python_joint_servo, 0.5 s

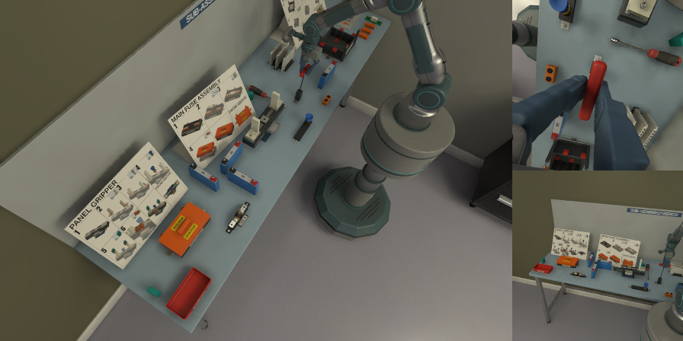R joints -19 34 103 2 44 91, 545 183 202, -2 1 -100, 96 29 -1, 17. Torso joints 306. Base. Camera -131 1174 1334, 32 -35 -88, -66 -75 6
arm.servo_j([-0.333, 0.592, 1.792, 0.028, 0.767, 1.591])
arm.gripper.move(0.017)
torso.move(0.306)
base.move(0.000, 0.000, 0.000)

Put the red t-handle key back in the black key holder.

arm.servo_j([-0.332, 0.662, 1.806, 0.031, 0.682, 1.587])
arm.gripper.move(0.000)
